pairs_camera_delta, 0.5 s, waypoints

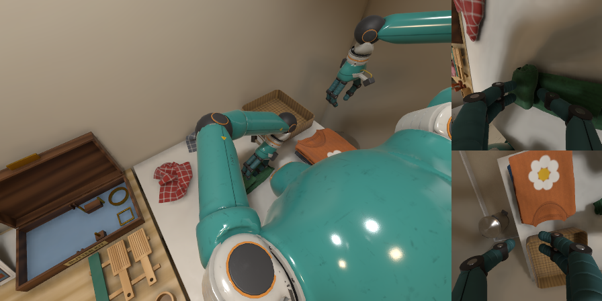R 413 -185 766, 9 61 79, -92 34 -16, 37, tips 0 -27 145, 12 27 146, -12 27 146. L 98 91 816, -44 78 44, 70 -1 72, 33, tips 0 26 145, 12 -24 146, -12 -25 146. Base. Camera 1545, -8 -61 -79

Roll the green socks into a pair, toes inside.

R: thumb thumb_x=+0 thumb_y=+0 thumb_z=+0 index index_x=+0 index_y=+0 index_z=+0 middle middle_x=+0 middle_y=+0 middle_z=+0 | L: position x=+12 y=-28 z=-19 rotation rx=+4.2 ry=+4.8 rz=-4.1 grip=+1 thumb thumb_x=+0 thumb_y=+0 thumb_z=+0 index index_x=+0 index_y=+0 index_z=+0 middle middle_x=+0 middle_y=+1 middle_z=+0 | base forward=+0 left=+0 turn_left=+0.0
